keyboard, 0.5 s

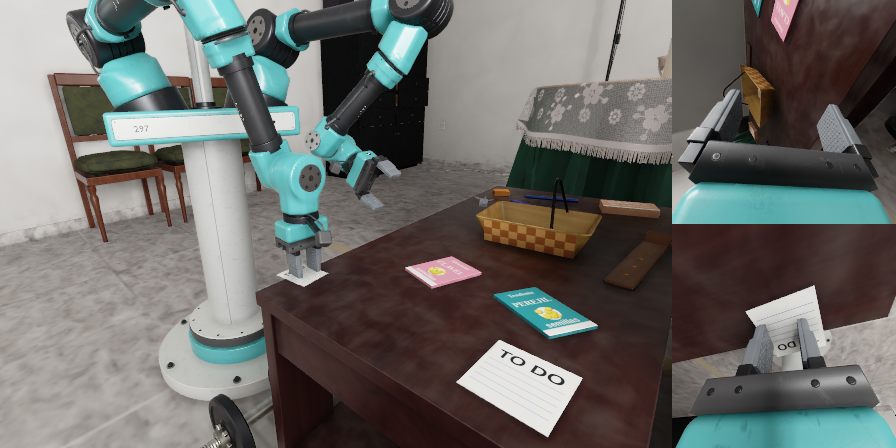R -75 310 643, 0 100 0, -78 0 -62, 33. L 114 204 853, 61 51 -61, -35 86 37, 94. Camera 822, -1 32 95, 100 4 0

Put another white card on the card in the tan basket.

R> a3 r24 e1 L> a1 f1 s1
